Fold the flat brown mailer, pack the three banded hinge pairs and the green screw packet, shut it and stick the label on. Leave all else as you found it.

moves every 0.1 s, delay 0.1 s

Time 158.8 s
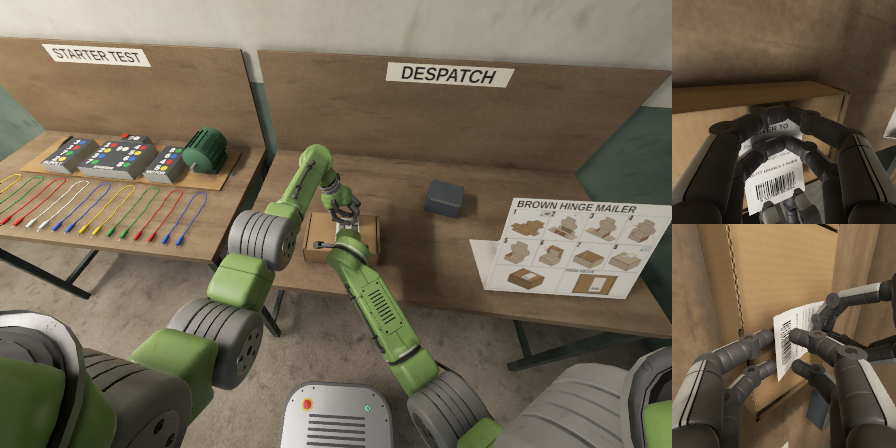C552 R507664360503574567504433574014t518482646i518513646m482515646r482484647e543627251 L510668384541591496591459495000t518509645i518497643m482495644r482508646e467595313

hold
Rt500499500m500503500
hold
hold
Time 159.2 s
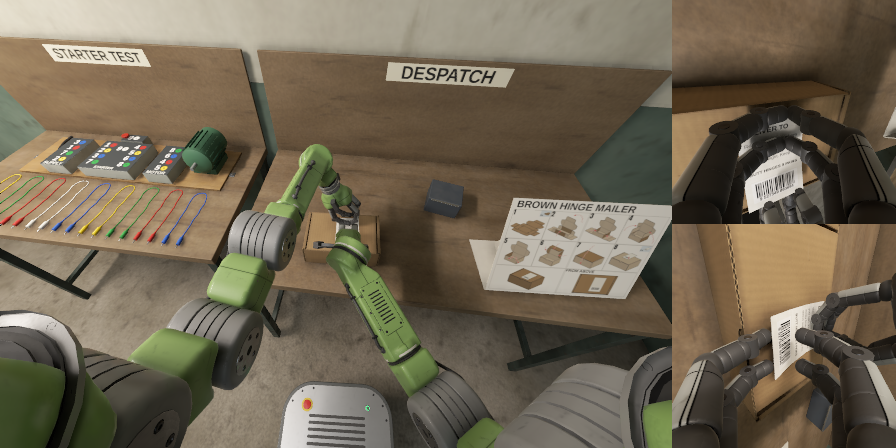C552 R507664360503574567504433574023t518480647i518519647m482520647r482480647e543627252 L510668384541591496591459495000t518509645i518497643m482495644r482508646e467595314

hold
hold
hold
hold
hold
hold
Li500495502
hold
hold
hold
hold
hold
hold
hold
Li500496502
hold
hold
hold
hold
hold
hold
hold
hold
hold
hold
Lr500496499
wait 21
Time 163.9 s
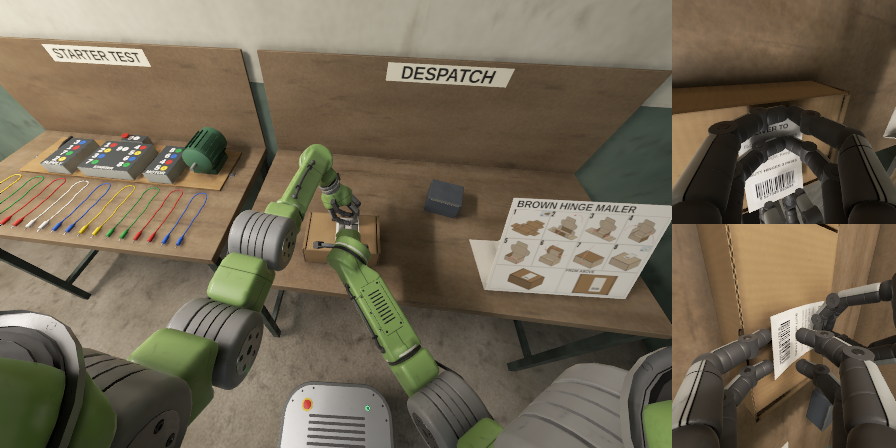C552 R507664360503574567504433574023t518480647i518519647m482520647r482480647e543627251 L510668384541591496591459495000t518509645i518497643m482495644r482508646e467595314

hold
hold
hold
Lr500497498
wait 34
Lr500496499
hold
hold
hold
hold
hold
hold
hold
R500498500
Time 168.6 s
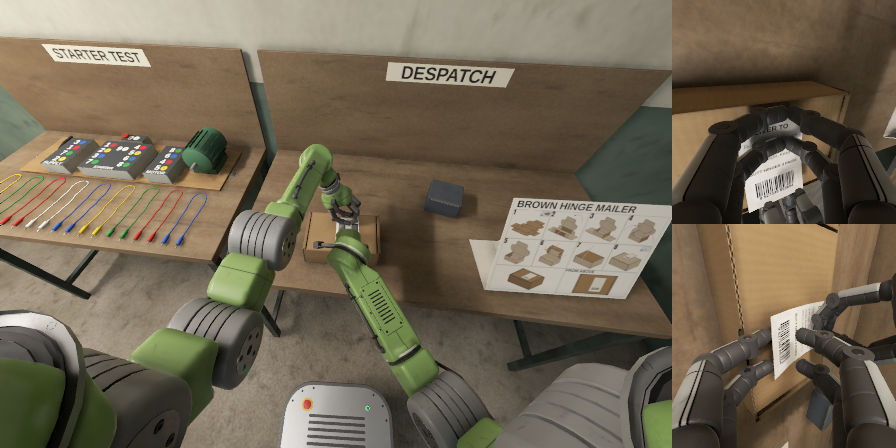C552 R507664360503574567504433574023t518480647i518519647m482520647r482480647e543627251 L510668384541591496591459495000t518509645i518497643m482495644r482508646e467595314

R500497499 L498506498e500505500
R499496498e500500500 Le500509500
R499497497e500497499 Lm500499501
R500498495e501497497 L499506498e500505500
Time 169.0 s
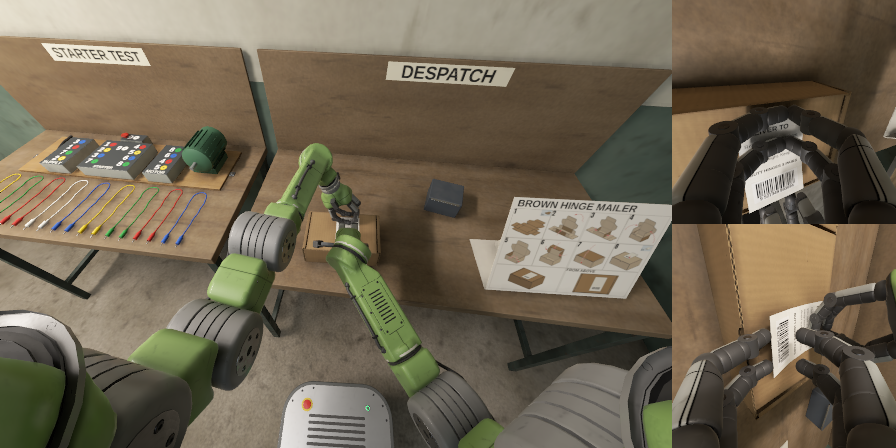C552 R507662359503574567504433574023t518480647i518519647m482520647r482480647e543626252 L510667384541591496591459495000t518509645i518497643m482496643r482508646e466596314

R500500493e502499496 Le500504500
R500500493e502501496
R500499494e502500496
R500499496e501500498
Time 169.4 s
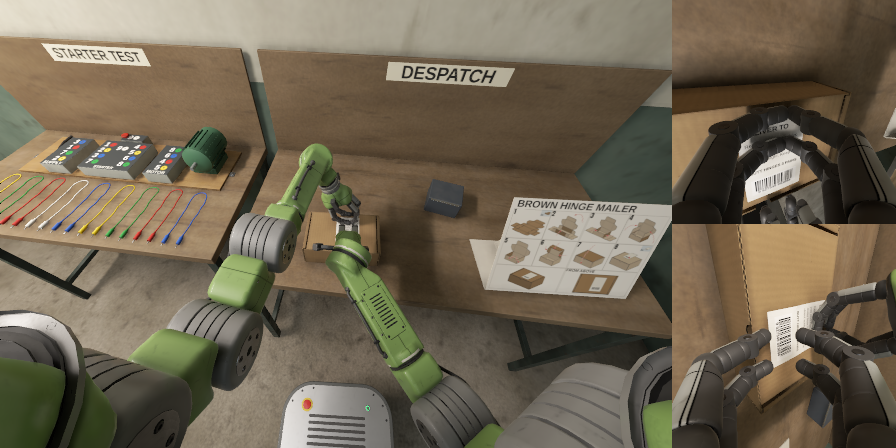C552 R507662357503574567504433574023t518480647i518519647m482520647r482480647e544626250 L510667385541591496591459495000t518509645i518497643m482496643r482508646e467597314

Re500500500
Lr500497498
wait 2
Lr500497499
hold
R500501500
hold
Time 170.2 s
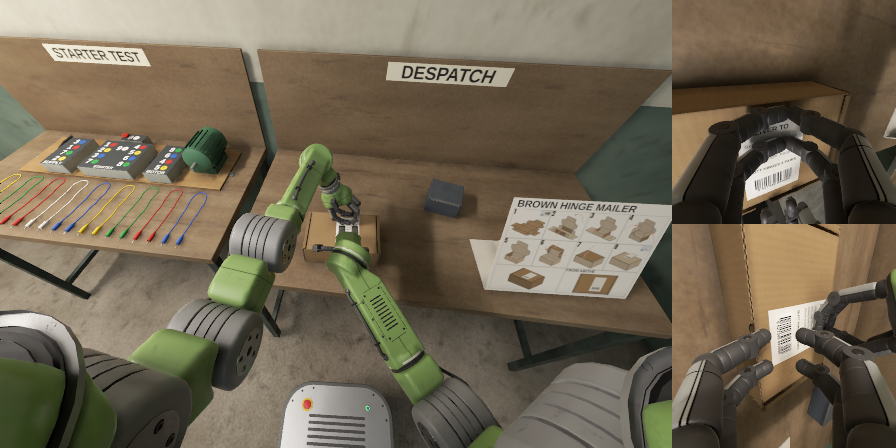C552 R507662356503574567504433574023t518480647i518519647m482520647r482480647e545626249 L510667385541591496591459495000t518509645i518497642m482496643r482509646e467597313

R500500500 Lr500496499
hold
hold
hold
hold
hold
hold
hold
hold
hold
Li500495502
hold
hold
Lt500499499
hold
hold
Lt500498500i500495503
Lm500498501
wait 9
R504488496
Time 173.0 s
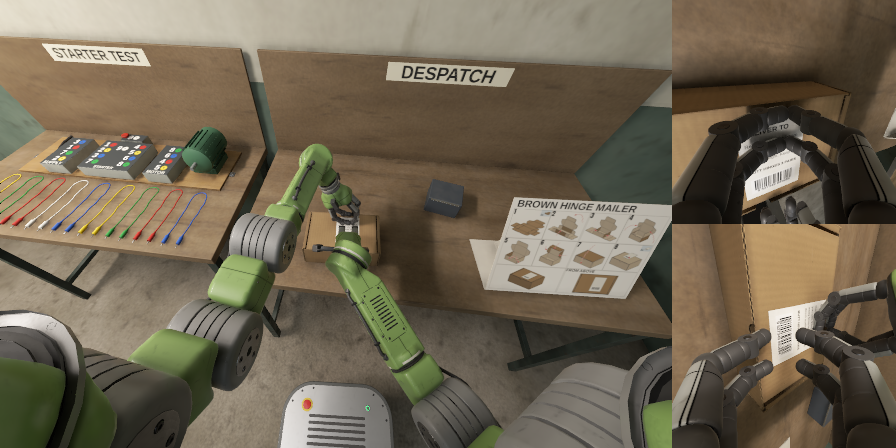C552 R507662356503574567504433574023t518480647i518519647m482520647r482480647e545626249 L510667385541591496591459495000t518510645i518497642m482496643r482508646e467597313

R511476493499500500500
R526474491496501501500
R541477491492501501500 L499506496
R551482492490501500500 L498506487e498515489
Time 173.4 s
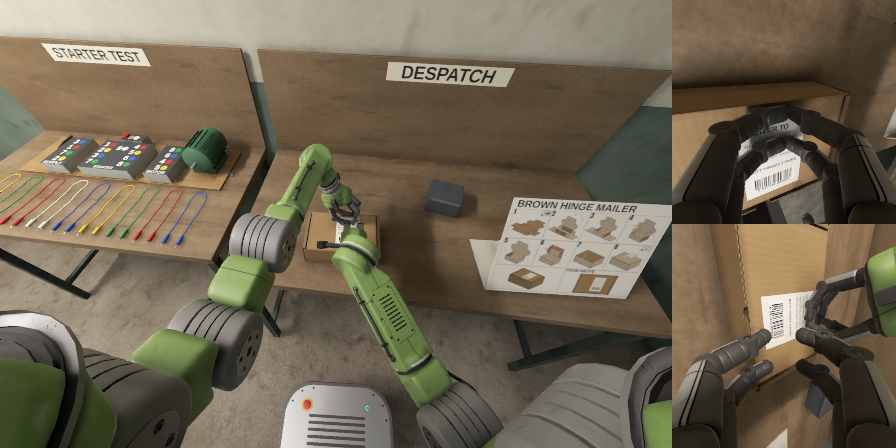C552 R513654354503576565505435575023t518480647i518519647m482520647r482480647e546624247 L510667385541591496591459495000t518510645i518497642m482496643r482508646e467597313

R554485496490501500500e502493498 L497505476e496523478
R555488501489501500500e500496513 L496504467t500498499i500496502e495524471
R555491505488500500500 L496503463499501501500
R555493509488500500500 L498503463i500496502
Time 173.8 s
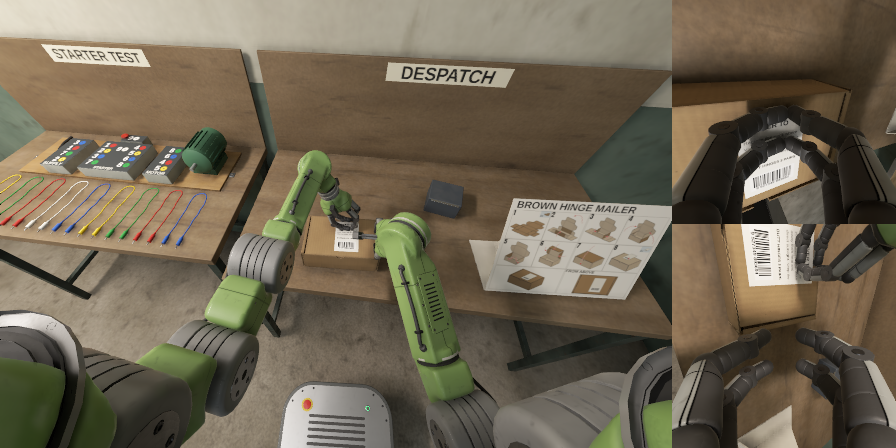C552 R534649352503584554506446584023t518480647i518519647m482520647r482480647e548621246 L509668377541591496591459495000t518510645i518496643m482495643r482508646e465605304

R554495510488500500500e507494537 L502502467m500500501
R549495510490501500500e510496536 L512502482t500498500i500497502
R541496509492501500500e510493530 L520502498
R524497505495500500500 L517502515
